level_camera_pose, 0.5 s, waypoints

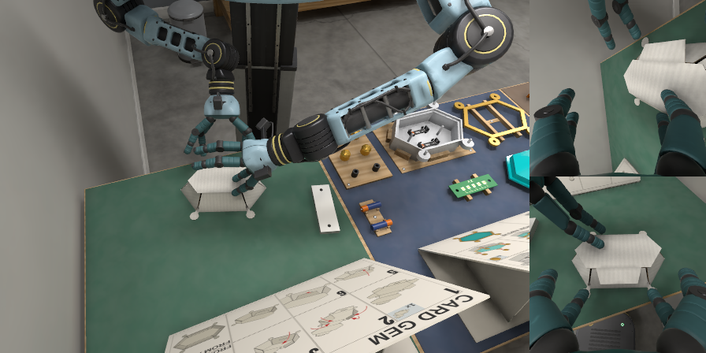R -91 594 480, 2 71 -71, -100 0 -2, 112, tips 19 -82 121, 19 82 121, -19 51 131, -19 -50 131. L -87 546 384, -85 53 1, 53 85 6, 112, tips 18 65 131, 19 -65 131, -19 -65 131, -19 65 132. Base. Camera 654, 1 82 57, 100 -2 0
R477649370502571429400500498112t500500500i500500500m500500500r500500500 L478636346415553501553585506112t500500500i500500500m500500500r500500500 B500500500

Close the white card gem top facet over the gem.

R477645367501571429400500498105t500523510i500478510m500478500r500522500 L478637346415553501553585506112t500503499r500501500
